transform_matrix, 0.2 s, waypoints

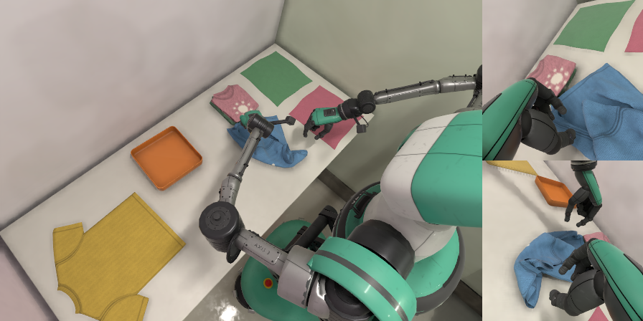R 353 -245 125, 1 16 -99, 79 61 11, 16, tips 15 25 124, 15 68 125, 6 44 74, -10 40 66, -21 39 60. L 513 -110 110, -6 -8 -99, -82 58 0, 14, tips 15 -26 124, 15 -68 126, 6 -43 74, -10 -41 66, -21 -39 60. Base. Camera 204 410 992, 26 -39 -88, -71 -69 10
right matrix: -0.619 0.785 0.009 0.353 0.776 0.610 0.162 -0.245 0.121 0.107 -0.987 0.125; gripper: 0.016; thumb: 0.015 0.025 0.124; index: 0.015 0.068 0.125; middle: 0.006 0.044 0.074; ring: -0.010 0.040 0.066; little: -0.021 0.039 0.060
left matrix: -0.573 -0.817 -0.064 0.513 -0.813 0.576 -0.082 -0.110 0.103 0.005 -0.995 0.110; gripper: 0.014; thumb: 0.015 -0.026 0.124; index: 0.015 -0.068 0.126; middle: 0.006 -0.043 0.074; ring: -0.010 -0.041 0.066; little: -0.021 -0.039 0.060
base: 0.000 0.000 0.000

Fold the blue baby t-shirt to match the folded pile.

right matrix: -0.618 0.786 0.009 0.353 0.776 0.609 0.162 -0.245 0.121 0.107 -0.987 0.124; middle: 0.006 0.044 0.075; little: -0.021 0.039 0.059
left matrix: -0.569 -0.820 -0.063 0.513 -0.816 0.572 -0.083 -0.111 0.104 0.004 -0.995 0.110; index: 0.015 -0.068 0.125; ring: -0.010 -0.041 0.065; little: -0.021 -0.040 0.060
